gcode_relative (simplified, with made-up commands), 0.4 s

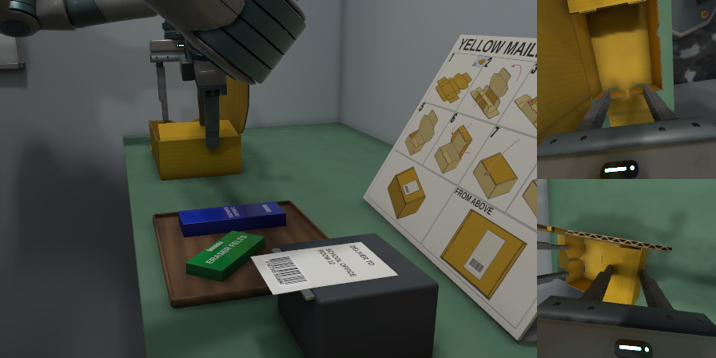R 567 134 88, 19 39 -90, -26 -87 -43, 62. L 610 345 85, -2 -9 -100, -96 29 0, 72. Base. Camera 118 -777 290, 52 81 -29, 84 -54 -1

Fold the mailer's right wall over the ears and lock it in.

T1 G91 G1 X-16.4 Y7.7 Z-18.6 A-15.5 B-2.0 C-1.3 S53.0
T2 G91 G1 X0.0 Y0.0 Z0.0 A0.0 B0.0 C0.0 S73.2
